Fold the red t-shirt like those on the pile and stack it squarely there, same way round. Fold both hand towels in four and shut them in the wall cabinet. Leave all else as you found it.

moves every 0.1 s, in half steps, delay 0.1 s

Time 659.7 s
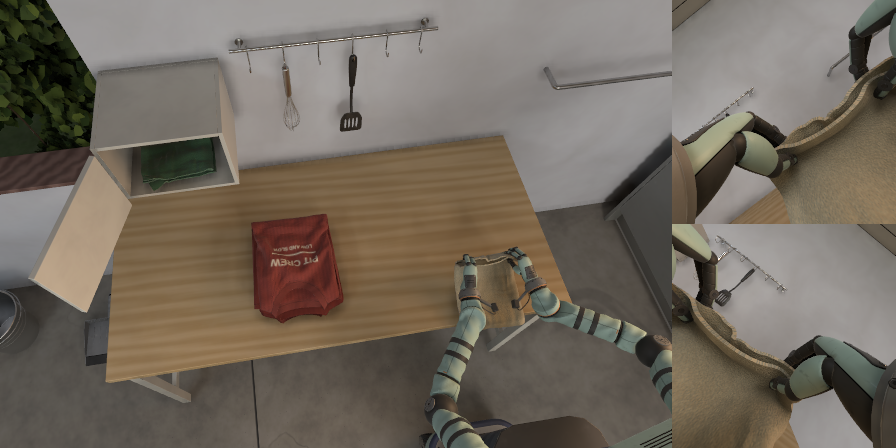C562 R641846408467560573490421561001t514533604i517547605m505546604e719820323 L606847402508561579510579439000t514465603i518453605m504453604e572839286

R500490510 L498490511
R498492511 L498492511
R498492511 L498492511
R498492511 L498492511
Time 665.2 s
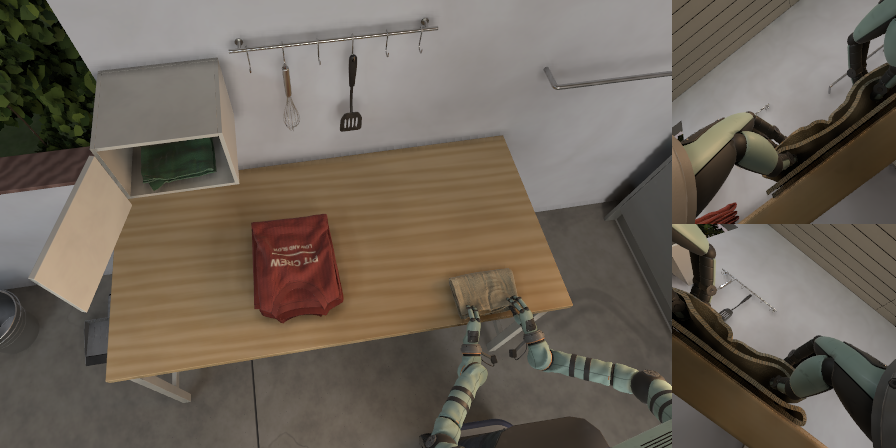C562 R646874376465541584493409541000t515534604i518547605m504546604e721840303 L612874369506541591506591459000t513465603i518453605m502454604e573852262

R501500492497500500500 L500500493
R501498487 L502498489
R502496486 L502498486
R502496486 L502496486e493498497
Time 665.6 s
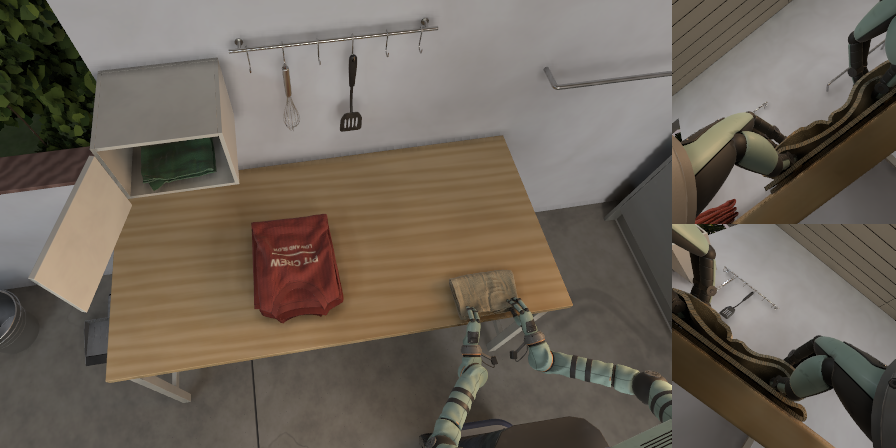C562 R646875375465543583493410544000t515534604i518547605m504546604e722841302 L613875368506543590507590456000t513465603i518453605m502454604e573852260

R503496483 L501496487e493498497
R503498483 L501498487
R502498486 L502498486
R502496486 L502496489
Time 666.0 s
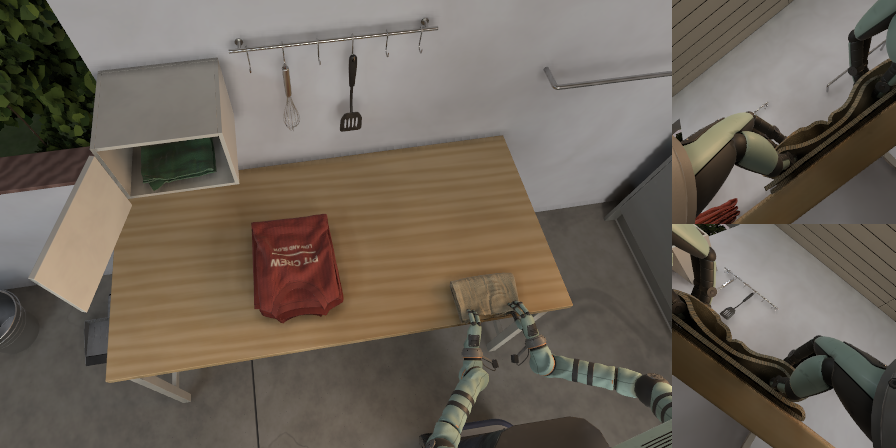C562 R647875372465543583493410544000t515534604i518547605m504546604e724841300 L613875365506543590507590456000t513465603i518453605m502454604e572852258

L501496492
hold
hold
L500498500
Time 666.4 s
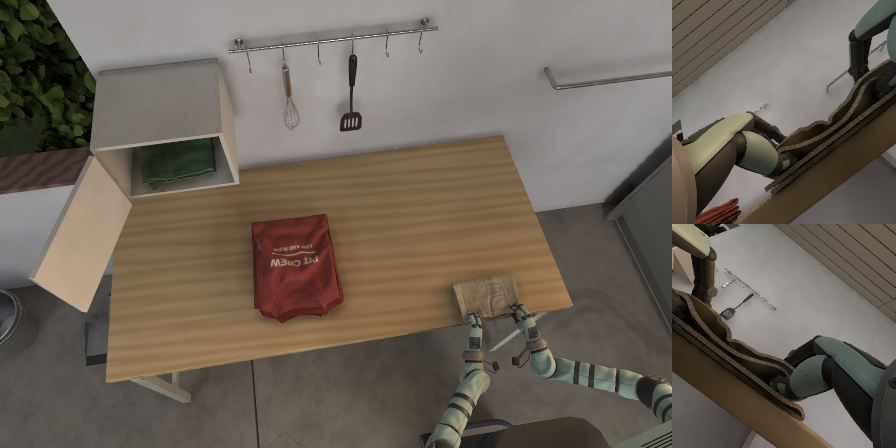C562 R647875371465543583493410543000t515534604i518547605m504546604e724841300 L613875364506543590507590456000t513465603i518453605m502454604e572852257

hold
hold
R501498492 L500498493
R502498486 L501498487
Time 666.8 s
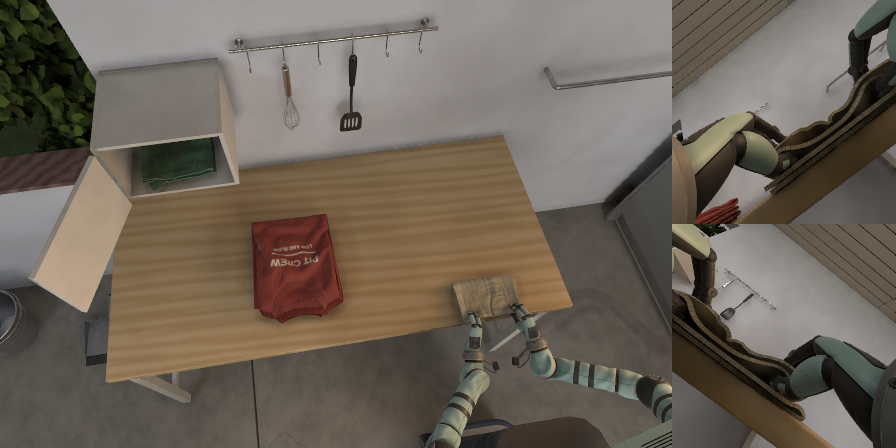C562 R647875370465543583493410543000t515534604i518547605m504546604e725841299 L613875364506543590507590456000t513465603i518453605m502454604e572852257

R501496484 L502496486
R501496484 L502496486
R502496486 L502498486
R502498486 L502498486
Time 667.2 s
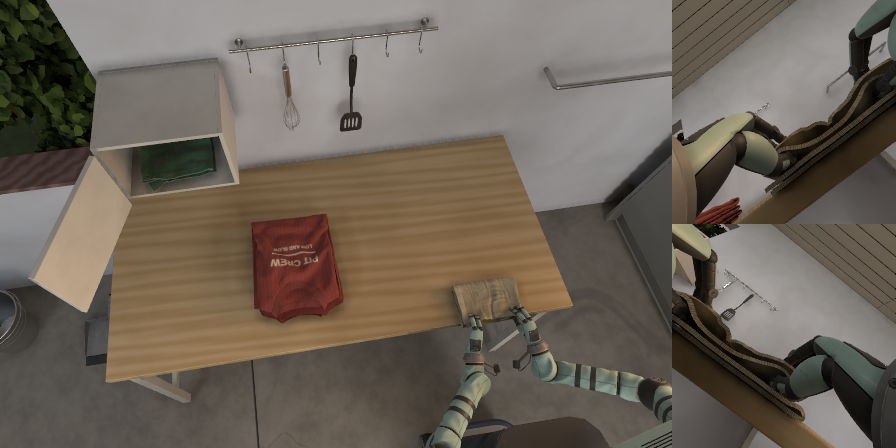C562 R648875367465543583493410544000t515534604i518547605m504546604e726842298 L614875361506543590507590456000t513465603i518453605m502454604e572853255

R504498485 L501496487
R502496486 L501496487
R500494490503500500500t502526486i498481491m500493496 L501496492503500500500t503476488i498519492m502508497
R500494497t499510496i499493497m500499499 L500494497t501493497i499507497m502502499
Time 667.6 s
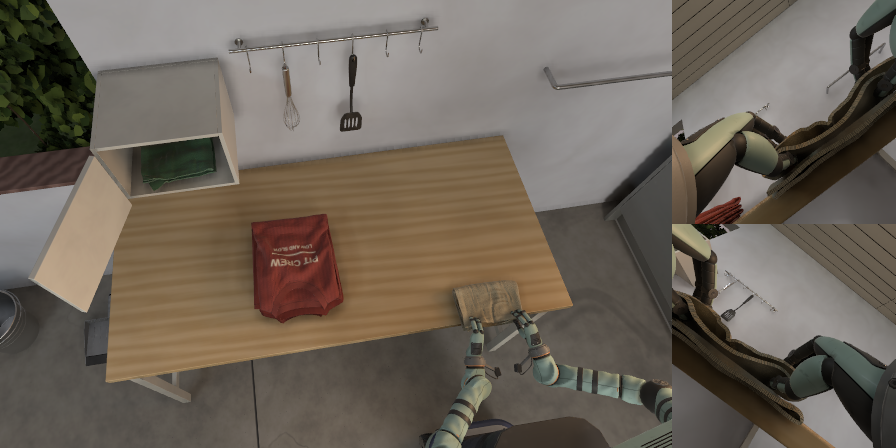C562 R648875365465543583493410543000t515534604i518547605m504546604e727843296 L614875359506543590507590457000t513465603i518453605m502454604e572853253

R500494500t498496500i499502500m500504501 L500494500t499505501i499498500m502497501
R500492500503500500500i500502500 L500494500503500500500t499505501i499498500
R502492499t498492500i500505500m500507501 L499492498t499509501i499495500m501494500
R502492499503500500500t498494500i500503500m500504501 L499492498503500500500t499506501m501496500
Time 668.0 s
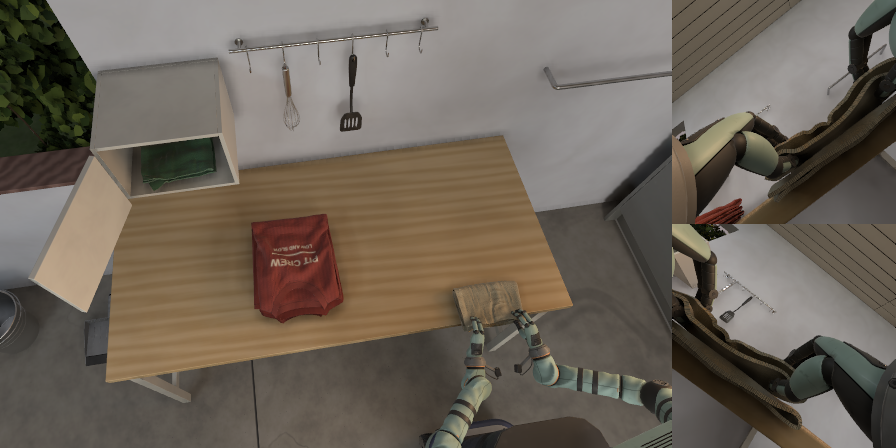C562 R648874365465541584493409542006t513530604i518549605m504549605e727843296 L614874359506541591506591458006t513470604i518451605m503451605e571853253

R499492498t499493500i500505500m500505500 L499492498t500507500i500494500m500494500
R499492498503500500500t500497500i500503500m500502500 L500492500503500500500t500502500i500498500m500498500
R500492497t501496500i500505500m500505500 L500492497t500504500i501495500m499496500
R501492494t501498500i500503500m500502500e503496505 L501492494t500501500i500498500m500498500
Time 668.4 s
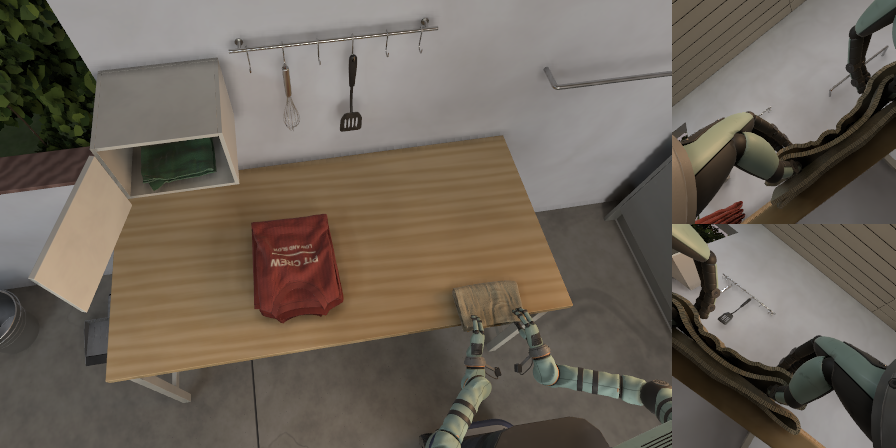C562 R648873365465540585494409540017t512524604i518554605m503554605e727842297 L614873359506540591506591460018t513476605i517446605m504446605e571853253

R501492492t500495500i500505500m500505500 L501492492t500505500i500494500m500495500
R501492492t500498500i500502500m500502500 L501492492t500502500i500498500m500498500
R501492492t500494500i500506500m500506500 L500492493t500506500i500494500m500494500
R501492492t500498500i500502500m500502500 L501490492t500502500i500499500m500498500
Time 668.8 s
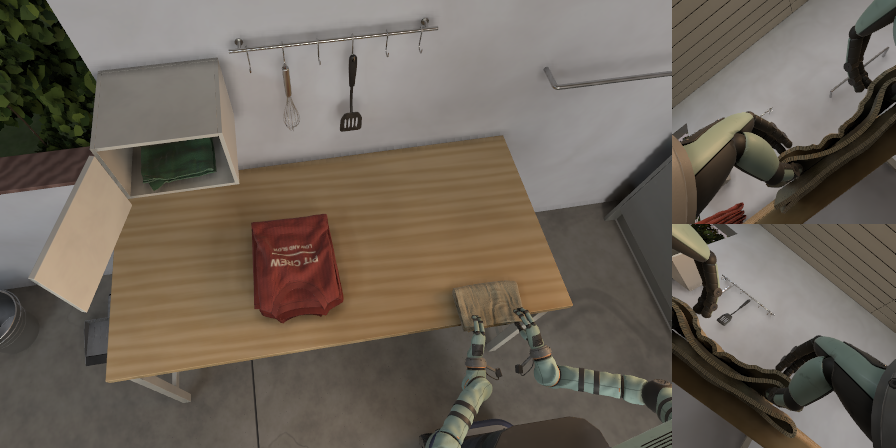C562 R648872364465540585494409540025t513520604i518558605m503558605e728842297 L614872358506540592506591460025t512479605i517442605m504442605e571853252

R502492489t500494500i500506500m500506500 L504492488t500506500i500494500m500494500
R501492484503500500500t500498500i500502500m500502500 L503494483503500500500t500502500i500499500m500499500
R502494482t500494500i500506500m500506500 L502494482t500507500i500494500m500494500
R503494481503500500500t500498500i500502500m500502500 L502492482503500500500t500502500i500499500m500499500
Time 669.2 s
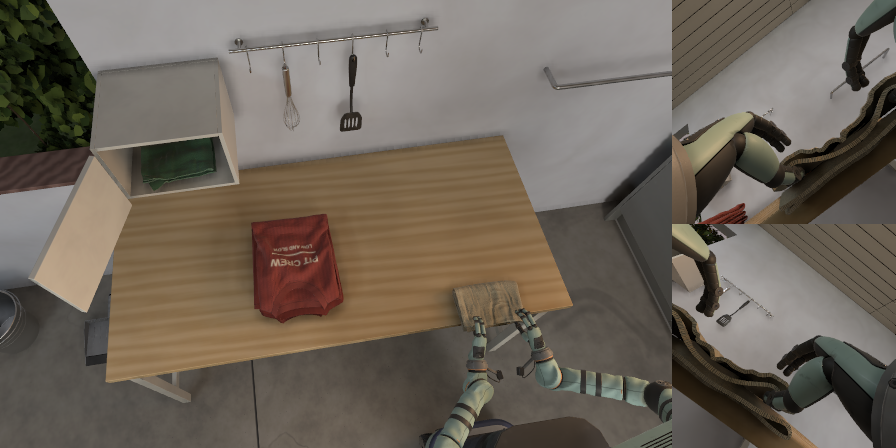C562 R649870362465539585494408540034t513516604i518563605m503563605e729842296 L614871356506539592506592460034t512484605i518437605m504437605e571854250

R505494482t500494500i500506500m500506500 L503492483t500506500i500494500m500494500
R503494483503500500500t500498500i500502500m500501500 L503494483503500500500t500501500i500499500m500499500
R502494482503500500500t500494500i500506500m500506500 L502494482t500506500i500494500m500494500
R502494482503500500500t500498500i500501500m500501500 L502496482503500500500t501502500i500499500m500499500
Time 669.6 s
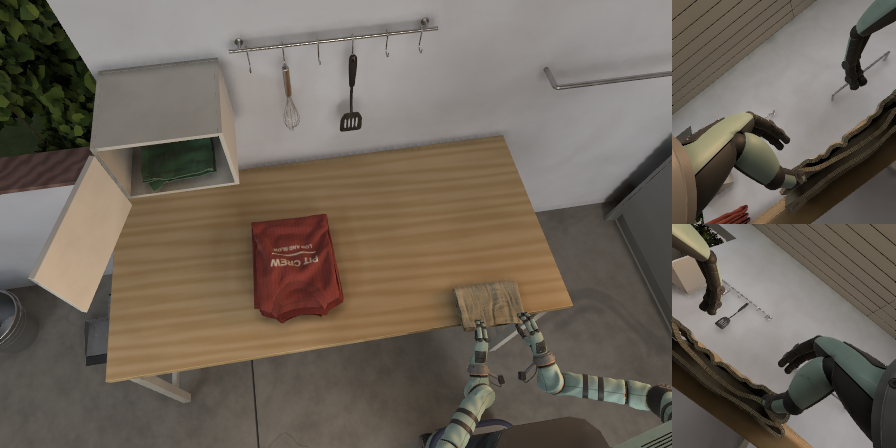C562 R649870357465537586494408538043t512511604i518568605m503568605e731843293 L615870352506538592506592462042t512488605i518433606m503433605e570854246

R502500489503500500500t500493500i500506500m500507500 L502502489504500499500t501507500i500493500m500493500
R499506496503500500500t500498500i500501500m500502500 L501506494t500502500i500498500m500498500
R499510498503500500500t500493500i500507500m500507500 L500510497503500500500t500507500i500493500m500493500
R500510497503500500500t500498500i500502500m500502500 L500510497t500503500i500498500m500498500
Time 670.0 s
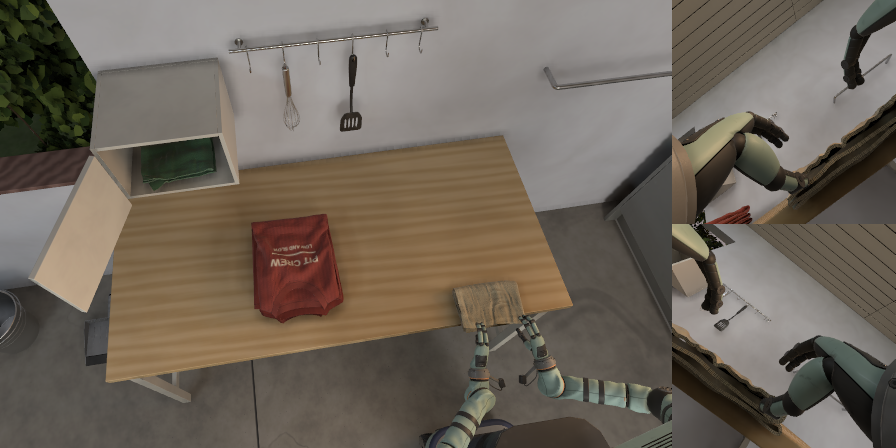C562 R650870356465536586494407536053t512507604i518572606m503572606e731844292 L615870350506536593506593464052t513493605i518428606m503428605e570854245

R502510496504500499500t500493500i500507500m500507500 L500510497503500500500t500508500i500493500m500493500
R499508496t500494500i500506500m500506500 L500508497503500500500t500507500i500494500m500494500
R500504497 L500504497503500500500
R500500497501500502500
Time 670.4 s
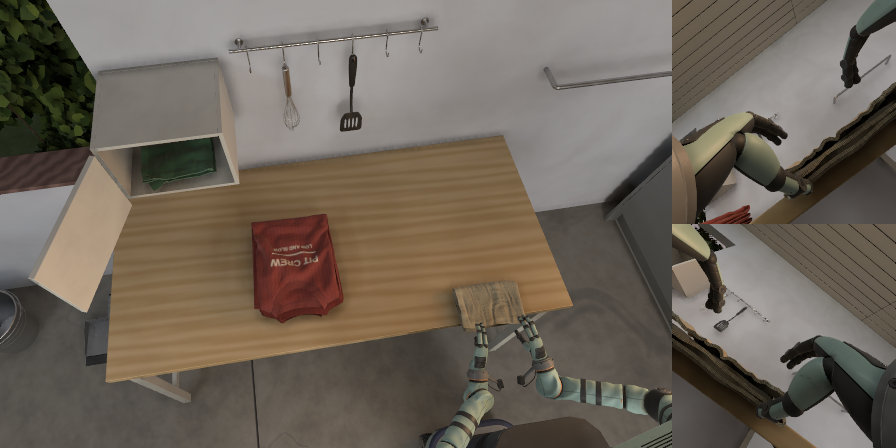C562 R650873355465534587494406534067t512500604i518579606m503579606e729845291 L615873350506534594505594466067t513501605i518421606m503421605e571854247

hold
hold
R499506506496500498500t501498500i500502500m500502500 L499506506497500500500t500502500i500497500m500497500
R498514514492500499500t501497500i500503500m500503500 L496514512492500499500t500503500i500496500m500496500
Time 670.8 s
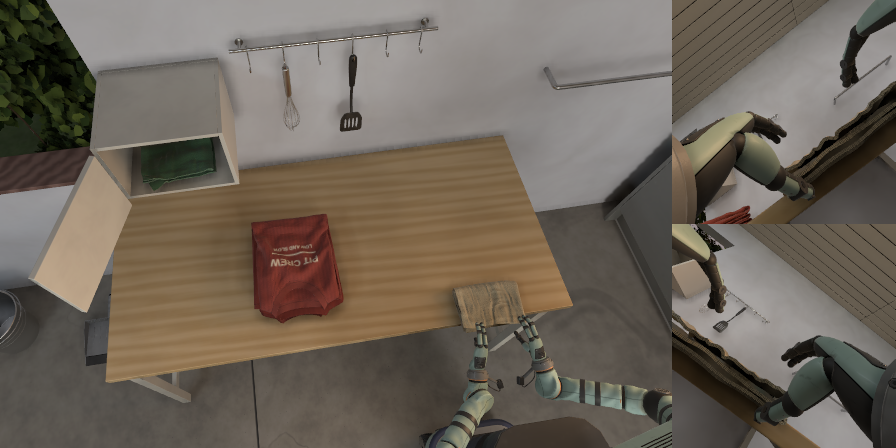C562 R650874355464534587495406534070t512498604i518581606m503581606e728845291 L615874350506534594505594466070t513503605i518420606m503420605e571854248

R497516517492500499500t500496500i500504500m500504500 L496516515490500500500t500503500i500496500m500496500
R497514517492500499500 L497514517492500499500
R497510519e489496515 L497512519
R496508522e485496517 L496508522
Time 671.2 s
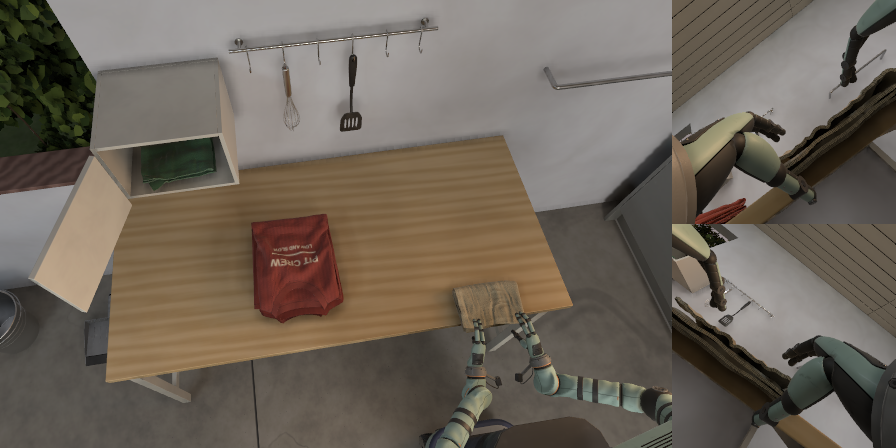C562 R649878359465539585494408540078t512494604i518585606m503585606e726845294 L615878354506539592506592460078t512506605i518415606m503416605e572854251

R496506522e483498514 L494506523
R498506521 L496506522
R498510511 L498510511
R498512501 L501512502
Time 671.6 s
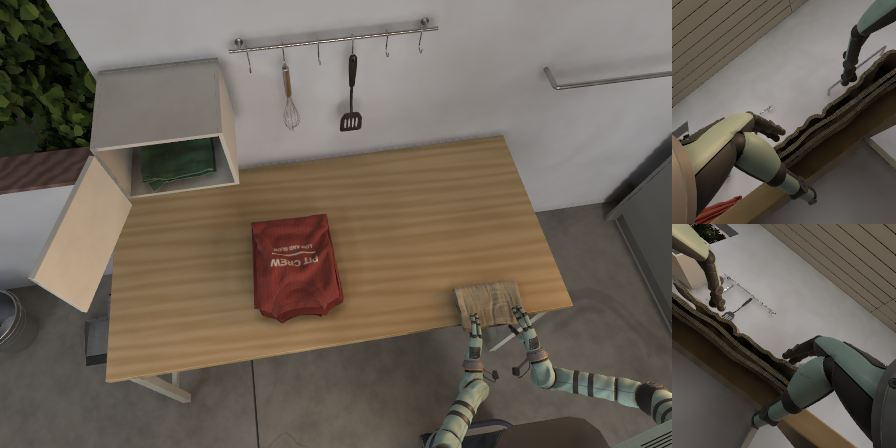C562 R648880365465539585494408540078t512494604i518585606m503585606e723844296 L614880359506539592506592460078t512506605i518415606m503416605e573853256

R499514498 L500512497
R499514498 L499514498
R500514497 L499514498
R502514499 L500514497
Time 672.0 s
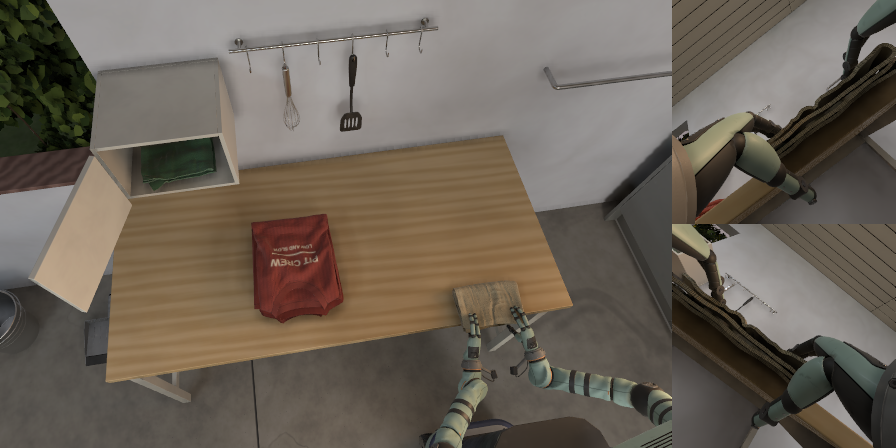C562 R648883365465539585494408540078t512494604i518585606m503585606e721845295 L614883359506539592506592460078t512506605i518415606m503416605e574853257

R502508496 L501508494
R501500492 L501500492
R500496490i500499500m500499500 L501498492
R500496490 L501498492
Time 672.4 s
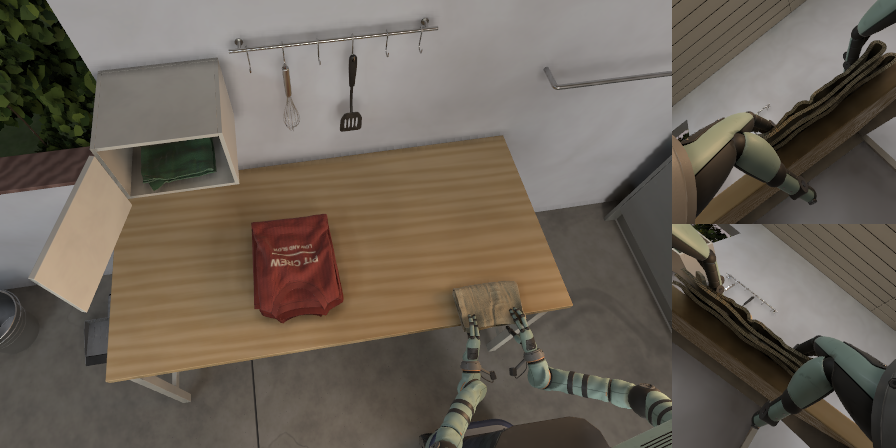C562 R648885364465539585494408540079t512494604i518585606m503586605e720846294 L614886358506539592507591460079t512506605i518415606m503414605e575853257

R501498492 L501498492
R501496492i499499499m500498499 L501496492i500501499m500502500
R501486494503500500500 L501486494503500500500i500502499e493498500
R502476496508500501500 L499476496507500503500e490498502
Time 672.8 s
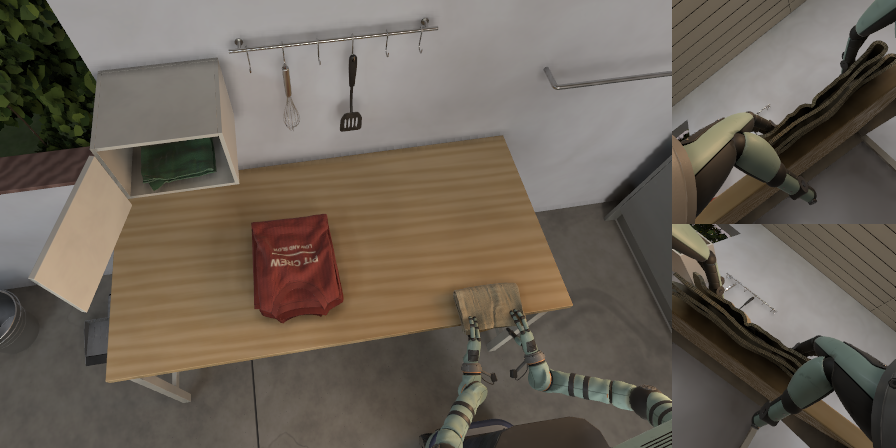C562 R649885362465539585494408540078t512494604i518584605m503585605e721846294 L614885357506539592506592460078t512506605i518416605m503414605e574853256

R500472497510500500500i500501500 L500472497508500501500
R499474498508500501500t500503500i501497500m500497500 L500474497510500500500t500498500i500503500m500503500
R498482501511500502500t501505501i500495501m500497501 L498484501511500502500t500497501i500505501m500501500
R501494504514500502500t501514502i500489501m500494501 L501492504514500502500t500486502i500512501m500505500
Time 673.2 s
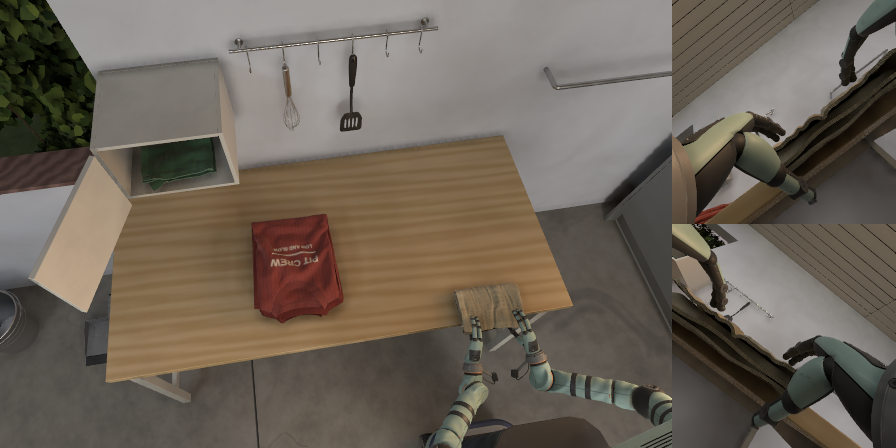C562 R649880362464534587494406535076t512494604i517584605m503583604e722846294 L614881356506534594505594465076t512505605i518417605m503416605e573853256

R499498506514500502500t500504500i500495500 L502498506514500502500t500497500i500504501
R498498504512500504500t500502499i500496500m500495500 L501500504513500501500t500496499i500504500m500505500
R498496501508500501500t500498499i500498500m500495500 L498494501508500501500t500498498i500501500m500505500
R499494498t500501499i500495500m500495500 L499492498t500494499i500503500m500505500
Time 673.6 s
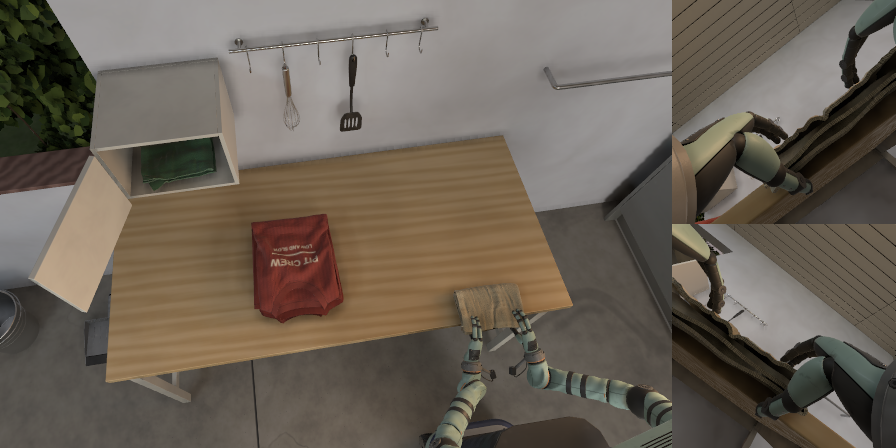C562 R648880363464525590496403525061t513502605i518575605m503577605e718846294 L614880358505525597504597475063t513498606i518425606m503421605e575853260

R500492497t500504500m500495500 L500492497t500498500i500504500m500505500
R500490497t500507500i500496500m500495500 L500492497t500496500m500505500
R500490497t500505500i500495500m500495500 L500492497t500496500i500503500m500505500
R502492499t500507500i500495500m500495500 L500492497t500494500i500504500m500505500
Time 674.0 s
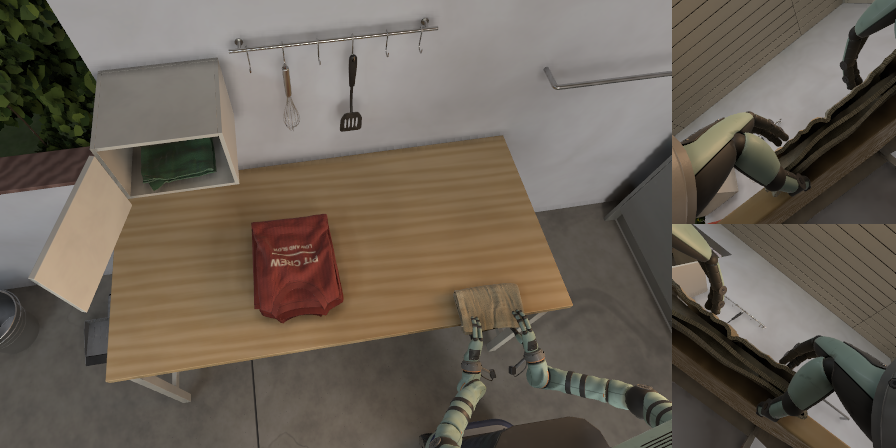C562 R648878363464523590496403524052t513506605i517570605m503571605e718846294 L614879358505524597503597476053t513494605i518429606m503428605e575853260

R502492499t500504500i500495500m500495500 L499490498t500497500i500504500m500505500
R500492497t500504500i500496500m500495500 L499492498t500496500i500504500m500505500
Rt500504500 L500494497t500496500i500504500m500505500
Rt500504500
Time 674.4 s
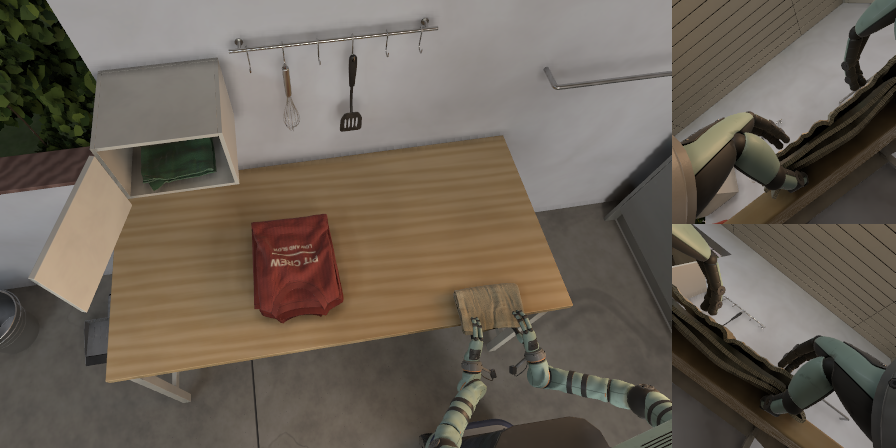C562 R648877363464523590496403524041t513511605i517565605m503565605e719846294 L614878358505524597503597476043t513489605i518433606m504434605e574853259

Rt500506499i500495499m500498499 Lt500497500i500503500
R499496498t501514498i500489498m500494499 Lt501487498i500510498m500505499
Rt500503500i500498500m500497500 L500496500t500496500i500504500m500503500
Rt500507499i500496500m500497500 Lt500491499i500507499m500504500
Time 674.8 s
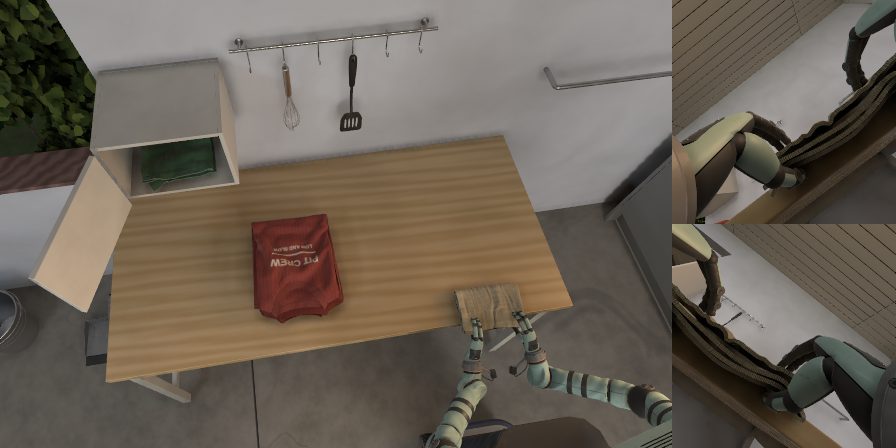C562 R648877363464523590496403524031t513517604i517560605m503562605e719846294 L614877358505524597503597476034t513484605i518438605m504437605e574853259

Rt499497501i500504501m500501501 Lt500502501i500498501m500501501
Rt499500500i500499500m500498500 Lt500499500i500501500m500502500
R502496499t500501500i500499500m500499500 L500496497t500497500i500502500
R502494499t501512497i500491498m500495498 Lt501486496i500510497m500505498
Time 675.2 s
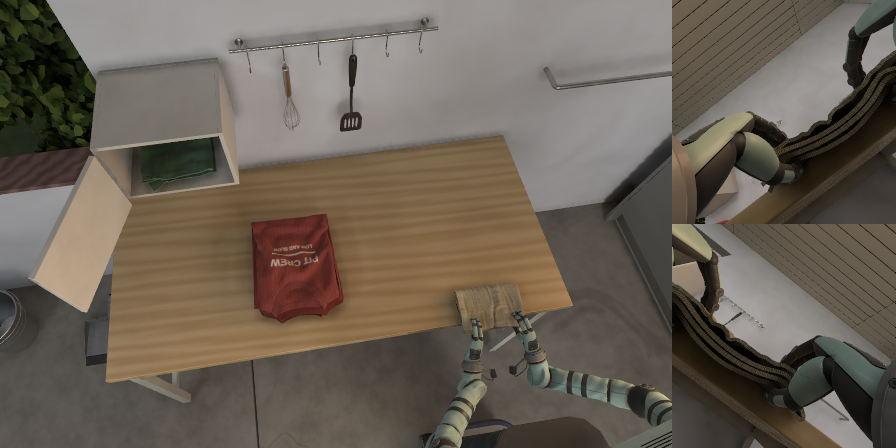C562 R648877363464523590496403524025t513520604i517558605m504559605e719846294 L614877358505524597503597476025t513479604i518442605m504441605e574853259

Rt500503500i500498500m500499500 L499496498t502479493i500515496m500508498
Rt501511497i500494498m500496499 Lt501485495i500510497m500506498
Rt499497501i500502501m500501501 Lt500496499i500504499m500502500
Rt500504500i500497500m500498500 Lt500495499i499504499m500502500
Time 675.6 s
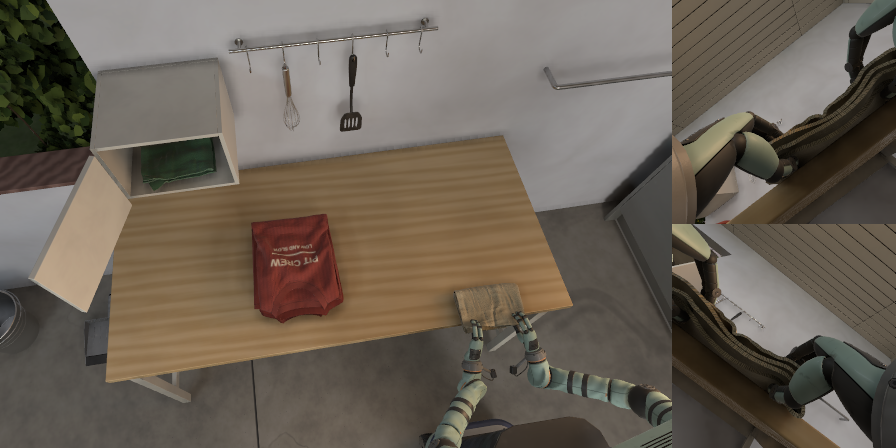C562 R648877363464523590496403524014t514528603i517554604m504556604e719846294 L614877358505524597503597476010t514469602i518449604m504446604e574853259

Rt501514496i500490497m500495499 Lt501488496i499509497m500504499
Rt503528488i499480492m500490496 L500496497m500505499
R499496498t503524489m500490497 Lt500491497i500508498m500504499
Rt501516493i500487495m500494498 Lt500494499i500506499m500503500
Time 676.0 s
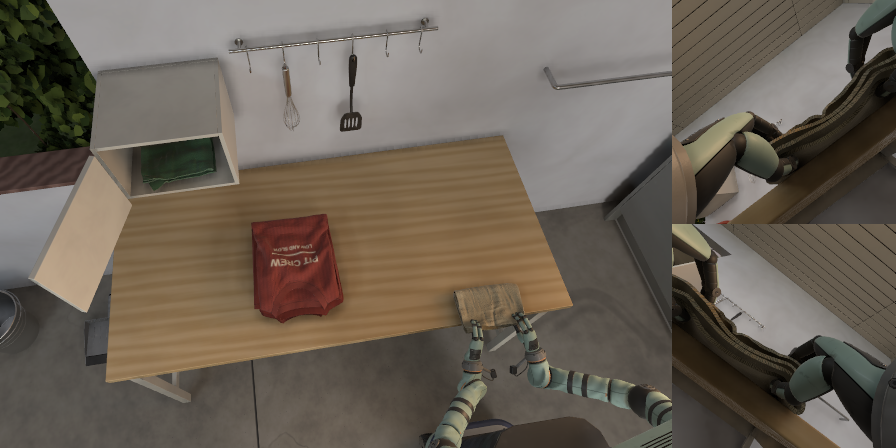C562 R648877363464523590496403524007t514532602i516551604m503553604e719846294 L614877358505524597503597476009t514469602i517449604m503446604e574853259

Rt502516493i501486495 Lt500492498i500507498m500503499
R500496497t503523488i501481492m501492497 L500496500t502481492i499515494m500507497
Rt503526486i500479491m501491496 Lt503472486i499521491m500511496
Rt503527485i500478490m501490496 L500496497t503471484i499522490m501512495
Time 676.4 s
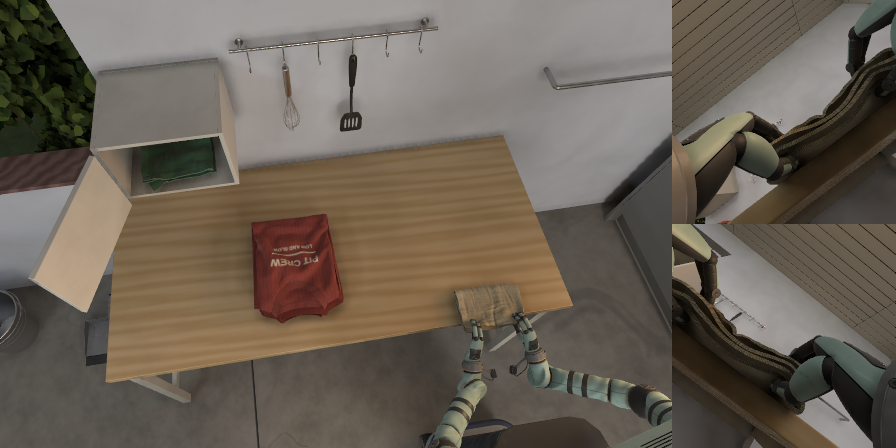C562 R648877363464523590496403524006t513533602i515551604m504551604e720846294 L614877358505524597503597476007t514468603i517450604m503448604e574853259

Rt504528485i501478490 L500494497
R500494497t504528484i501477490m500490496 Lt504471483i499522489m501511495
Li499523489m500512495
Rt503529483i498477489m500489495 Lt503471483
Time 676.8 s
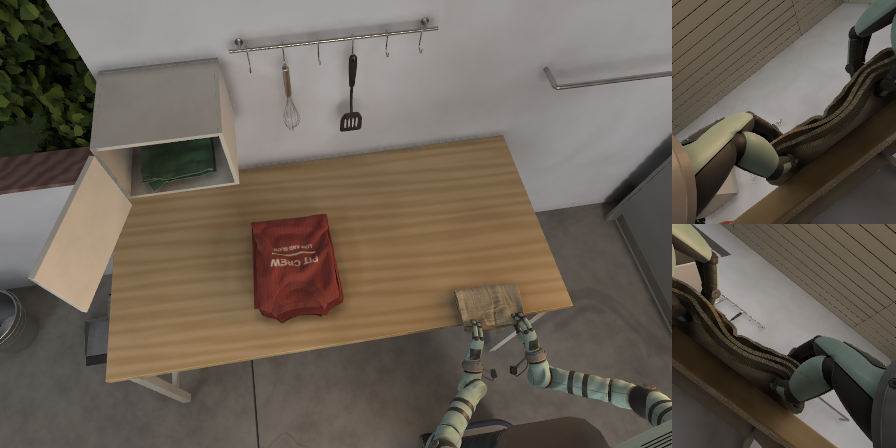C562 R648876363464523590496403524005t514532603i518550605m504551604e720846294 L614876358505524597503597476006t514467603i518450605m504449605e574853258

Ri498476489m500489495
R500496500t503530483 Lt503470483m500512495
Rm500489495 Li499524489
Rm500489495
Rt503531483 Li499524488m501513494
Ri498476488m500489495 Lt504468482i499524488
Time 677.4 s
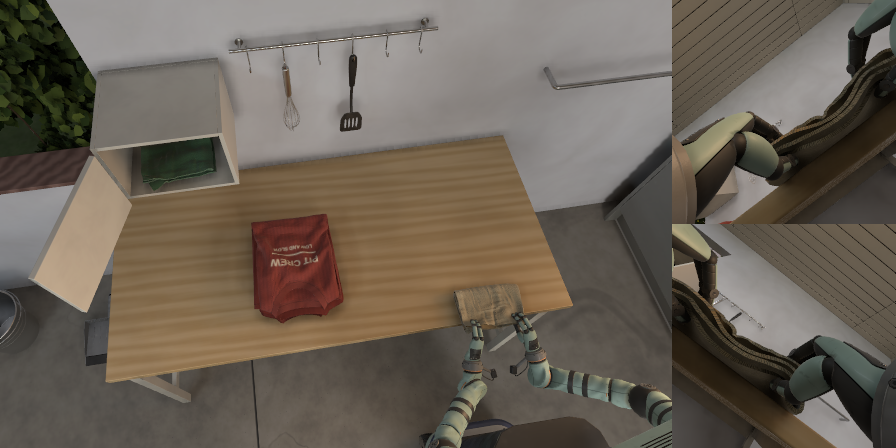C562 R648876363464523590496403524005t514532603i518550605m503550604e720846294 L614876358505524597503597476005t514468603i517451605m503450605e574853259

R500488497 L499488498
R499474498t503532482i498475488m501488495 L500472500
R500464500498500501500 L500464500
R500460500 L500462500499500498500m501513494
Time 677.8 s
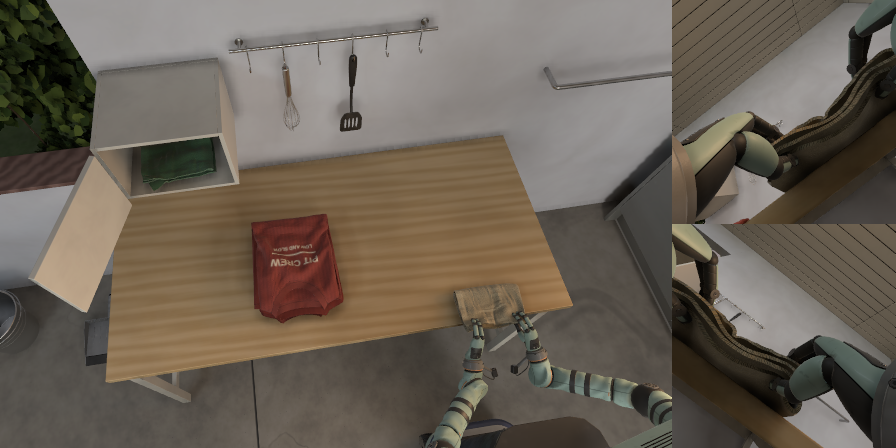C562 R648872363464524590496403524005t515532603i518550606m504549605e723845295 L614872358505524597503597476005t514468603i518451605m503450605e572853257

R500462500t503533481i498475487m500488494e520486515 L499462498
R500462500500500500500 L500460500
R500462500 L500462500500500500500
R500460500 L500462500
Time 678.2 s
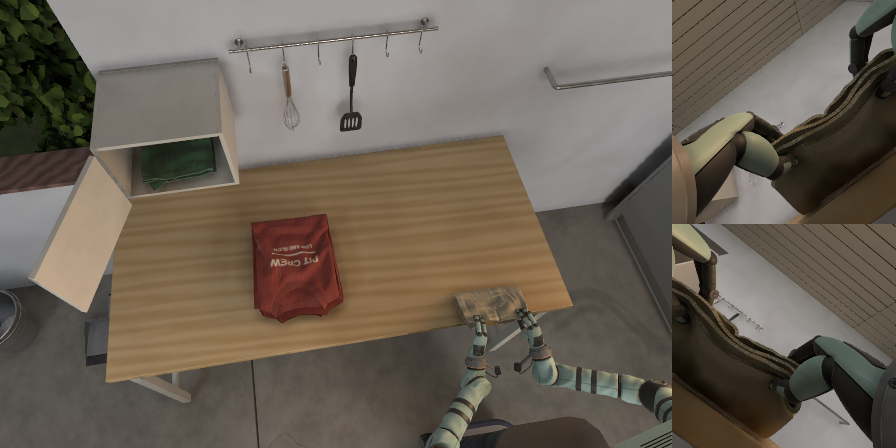C562 R648864364464525590497403525005t514532603i517550606m503549605e727842297 L614864358505525597504597475005t514468603i518451605m504450605e570853254

R499452508499500498500m501488494 L499452506498500501500e488496501
R497440519497500500500 L495438518497500500500
R496432525497500500500 L494432526
R495430528 L495430528497500500500
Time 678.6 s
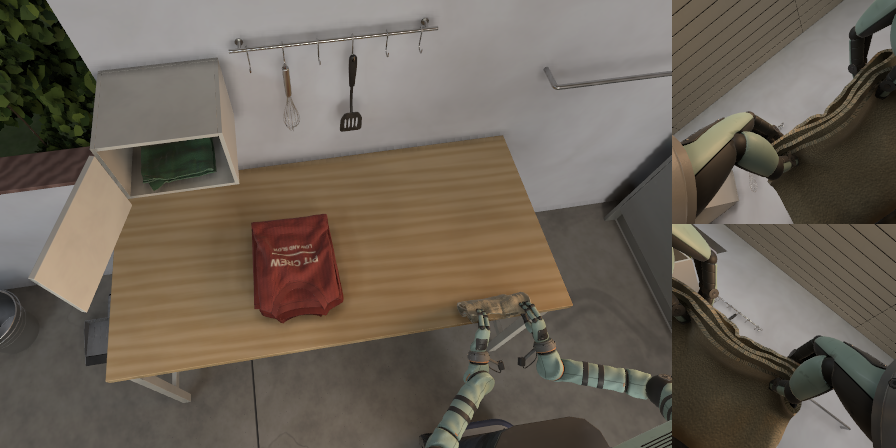C562 R648852368464527589496404527005t514532603i517550606m504549605e731838301 L613852362505527596504596473005t514468603i518451605m504450605e569852255

R495428528498500501500e510470532 L497428527497500500500
R497428527497500500500 L497428527497500500500
R497428527497500500500 L496428525
R494428526 L494428526499500498500
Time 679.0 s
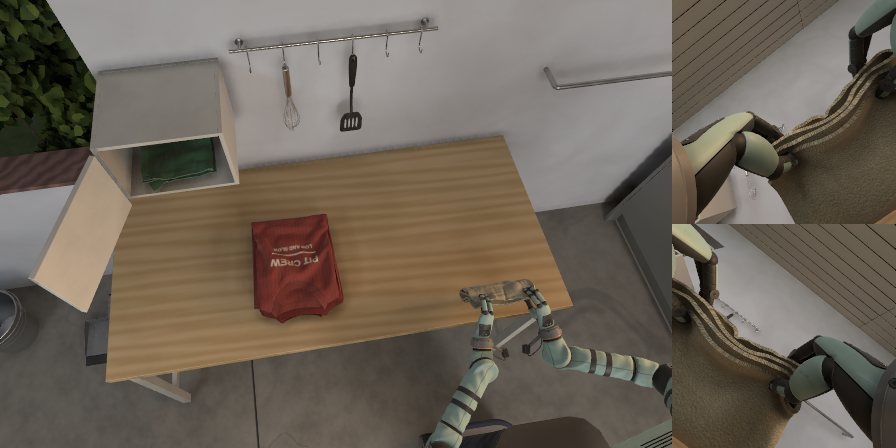C562 R647839373464529589495404529005t514532603i517550606m504549605e733833306 L613839368505529595504595470005t514468603i518451605m504450605e571853256

R492434530498500501500 L493434532499500498500e511494534
R489442537 L487442538498500501500
R484448540500502500500e482472534 L484448543
R484450540 L482450544500502500500
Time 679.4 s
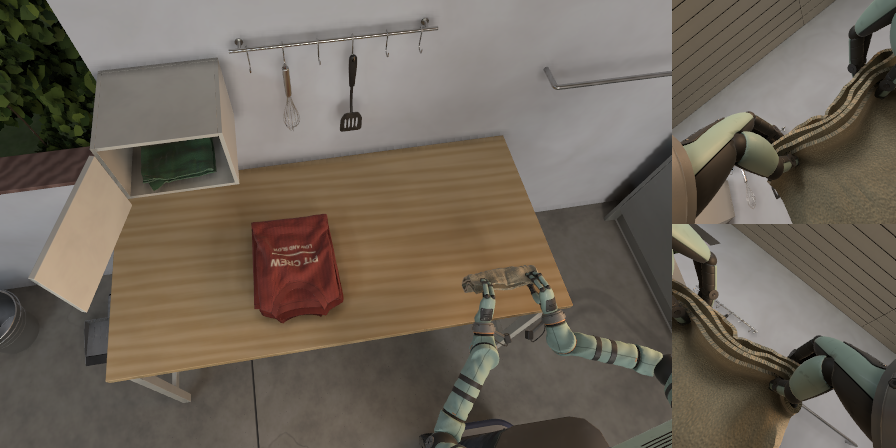C562 R645826381464530589496405530005t514532603i517550606m504549605e732828312 L610826376505531595504595469005t514468603i518451605m504450605e573851263

R484448540500502500500 L484450543
R483448539 L484448543
R485450537500502500500 L485448542498500501500
R485450537498502501500 L485448542
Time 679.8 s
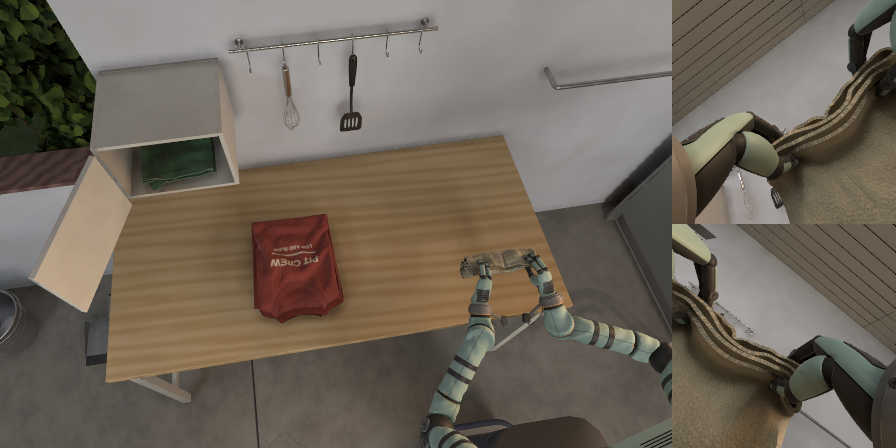C562 R641814392466530589496405531005t514532603i517550606m504549605e727821320 L607814388506531595504595469005t514468603i518451605m504450605e569844277

R486450539498502501500e476466529 L484450543
R486448539 L484450543500502500500
R486448539500502500500 L484448543
R485450537 L483448541
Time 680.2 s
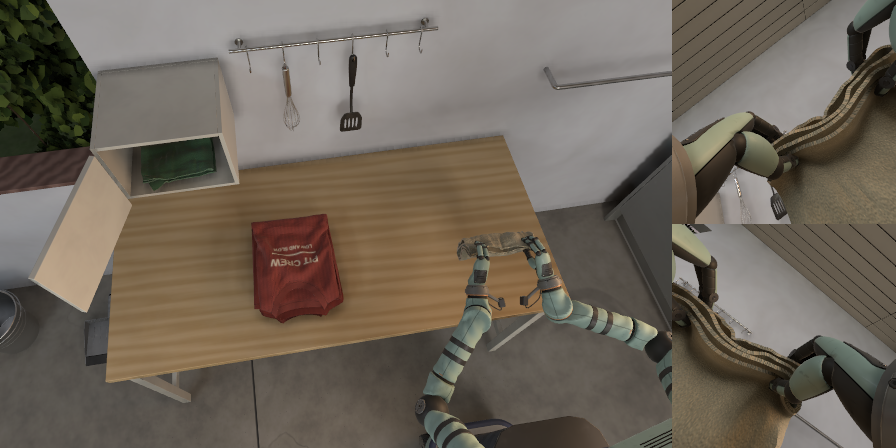C562 R637804401467531589497405532005t514532603i517550606m504549605e721814326 L603804398507531595503595468005t514468603i518451605m504450605e565835288

R483450539500502500500 L484450540498500501500
R486448539498502501500e470460523 L484448543
R486448539 L484448543498502501500
R486448539500502500500 L485450542i498524488
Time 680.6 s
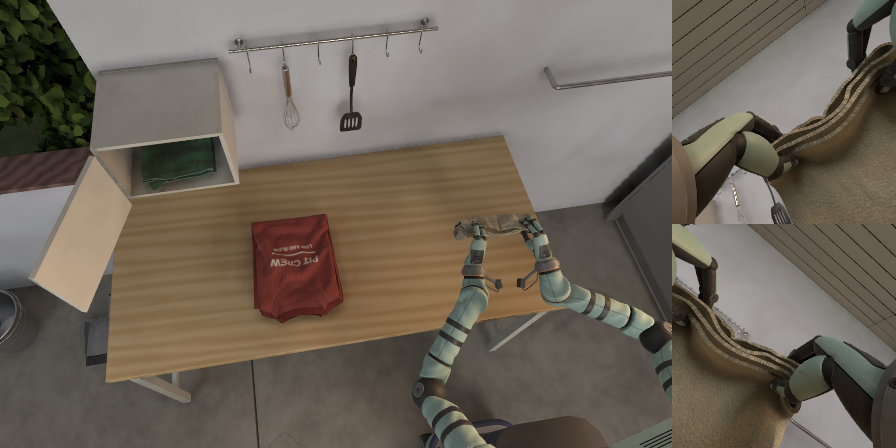C562 R634793411468531589498405532005t514532603i517550606m504549605e715806331 L599794408508533594502594467005t514468603i518451605m504450605e562824298

R486450539 L485450542
R485450537500502500500 L484448543e511452536
R485448537498502501500 L485448542i498524487e512450535
R487448538 L487448541500502503500t504467481e514446534
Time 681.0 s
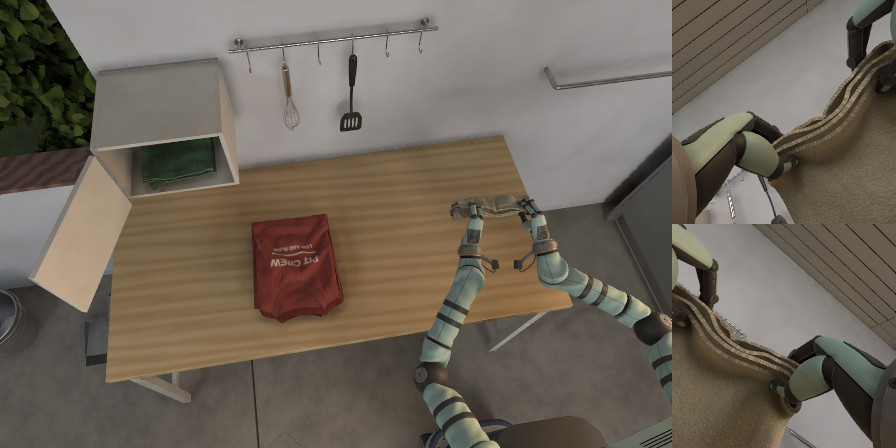C562 R630783421469532590499406533005t514532603i517550606m504549605e707798334 L596783419508533594502594467005t514469604i518451605m504450605e563813305

R487448538500502500500 L484448540
R486448539 L484448540
R485450537500502500500 L485448542
R486448536498502501500 L485448542498500501500
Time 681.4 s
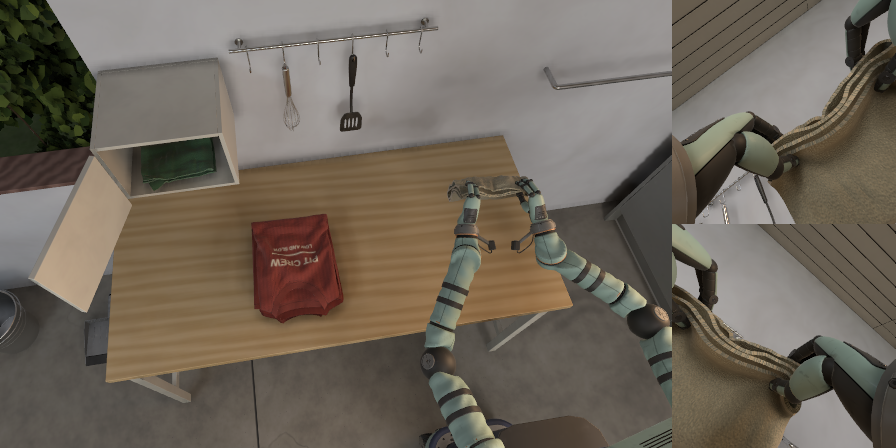C562 R627773430470532590499406533005t514532603i517550606m504549605e698788336 L592773429509533594501594467005t514469604i518451605m504450605e567800312

R486450536 L484448540
R486452536500502500500 L480444538
R491460526500502500500 L489462527
R497478507 L506488508498502501500
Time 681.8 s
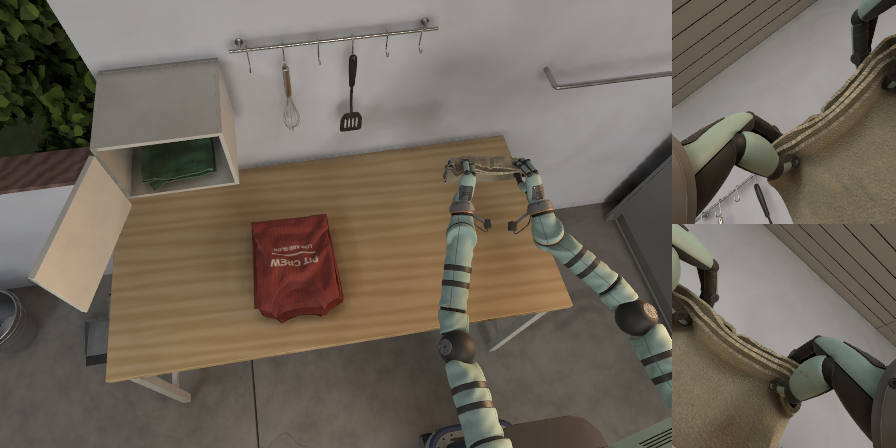C562 R624763439471532590500406534005t514532603i517549606m504549605e683778334 L588763438509533594500594466005t514469604i518451605m504450605e579786318

hold
hold
hold
hold
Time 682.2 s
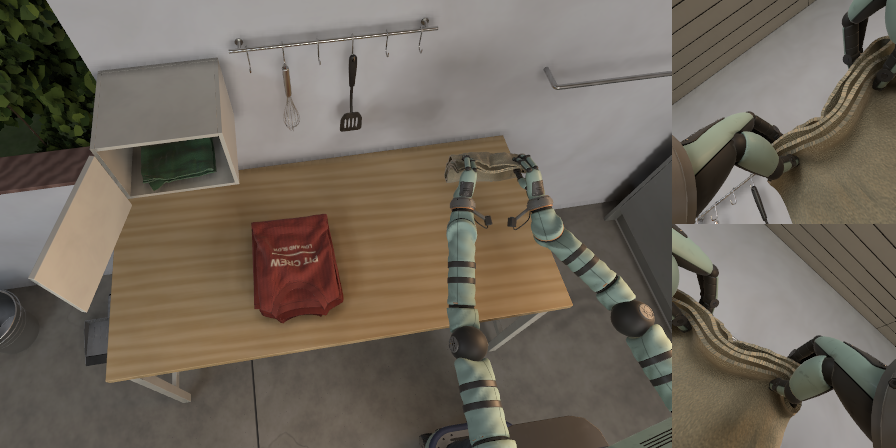C562 R624763439471532590500406534005t514532603i517549606m504549605e682777333 L590763439510534594500594466005t514469604i518451605m504450605e581784318

hold
hold
hold
hold
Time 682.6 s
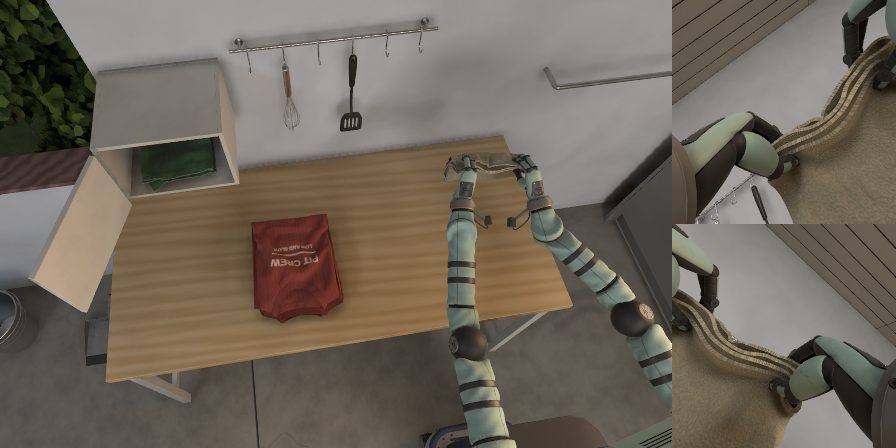C562 R624763439471532590500406534005t514532603i517549606m504549605e682777333 L589763439509534594500594466005t514469604i518451605m504450605e581784318

hold
hold
hold
hold
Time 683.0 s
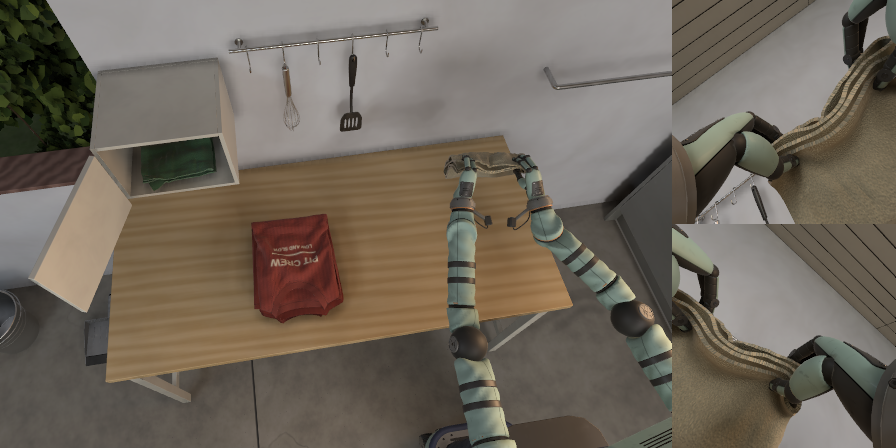C562 R624763439471532590500406534005t514532603i517549606m504549605e682777333 L589763439509534594500594466005t514469604i518451605m504450605e581784318

hold
hold
hold
hold
